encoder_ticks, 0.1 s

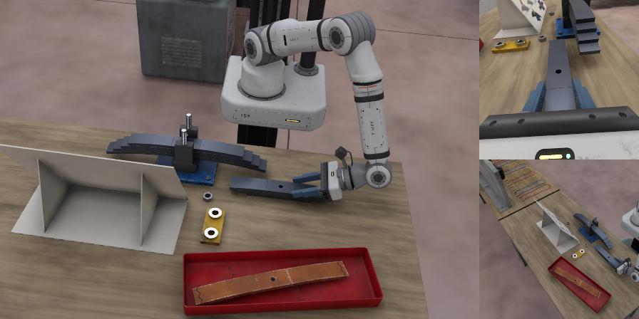R joints -38 54 99 -46 85 -20, 489 132 37, -1 -92 -40, -100 2 -1, 45. Torso joints 480. Base. Camera 1531 17 1059, -74 -4 -67, -10 99 6
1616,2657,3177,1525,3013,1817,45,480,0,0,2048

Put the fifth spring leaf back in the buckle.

1616,2649,3181,1525,3015,1814,35,480,0,0,2048
